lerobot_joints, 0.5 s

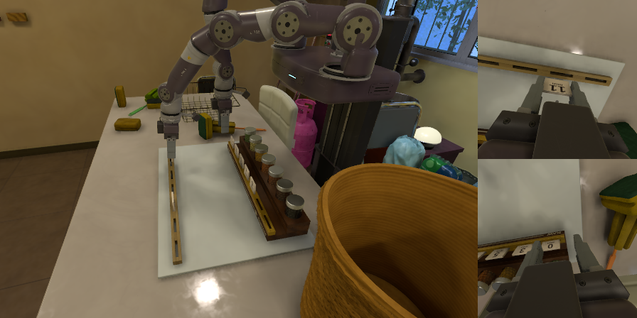R joints -11 46 33 110 -2 -10 12, 324 -140 122, 0 1 -100, 0 -100 -1, 59. L joints -28 88 -2 56 -5 33 32, 535 -56 78, 9 0 -100, -1 -100 0, 48. Torso joints 992. Base. Camera 512 809 582, -22 -81 -54, -97 24 3
{"right_j1.pos": -10.7, "right_j2.pos": 46.4, "right_j3.pos": 33.4, "right_j4.pos": 110.1, "right_j5.pos": -1.6, "right_j6.pos": -10.1, "right_j7.pos": 12.1, "right_grip.pos": 62, "left_j1.pos": -28.4, "left_j2.pos": 88.5, "left_j3.pos": -2.0, "left_j4.pos": 55.8, "left_j5.pos": -4.8, "left_j6.pos": 33.0, "left_j7.pos": 31.9, "left_grip.pos": 51, "t1.pos": 991.9, "forward.pos": 0.0, "left.pos": 0.0, "turn_left.pos": 0.0}

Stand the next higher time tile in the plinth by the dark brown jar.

{"right_j1.pos": -10.6, "right_j2.pos": 46.4, "right_j3.pos": 33.4, "right_j4.pos": 110.0, "right_j5.pos": -1.6, "right_j6.pos": -10.0, "right_j7.pos": 12.2, "right_grip.pos": 62, "left_j1.pos": -22.1, "left_j2.pos": 64.7, "left_j3.pos": 10.9, "left_j4.pos": 88.8, "left_j5.pos": -8.5, "left_j6.pos": 11.0, "left_j7.pos": 23.5, "left_grip.pos": 47, "t1.pos": 991.8, "forward.pos": -0.1, "left.pos": 0.0, "turn_left.pos": 0.0}
